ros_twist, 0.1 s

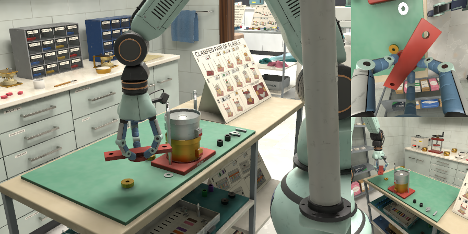R 347 222 124, 0 1 -100, -78 62 0, 36, tips 0 -32 146, 15 15 144, -18 15 144. Base. Camera -246 839 499, 58 -75 -32, -80 -60 -4

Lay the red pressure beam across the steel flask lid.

twist: {linear: {x: 0.007, y: -0.053, z: 0.151}, angular: {x: 0.01, y: 0.00, z: -1.26}}
gripper: {position: 0.021}
thumb: {thumb_x: 0.000, thumb_y: 0.000, thumb_z: 0.000}
index: {index_x: 0.000, index_y: 0.000, index_z: 0.000}
middle: {middle_x: 0.000, middle_y: 0.000, middle_z: 0.000}
cmd_vel: {linear: {x: 0.000, y: 0.000}, angular: {z: 0.00}}
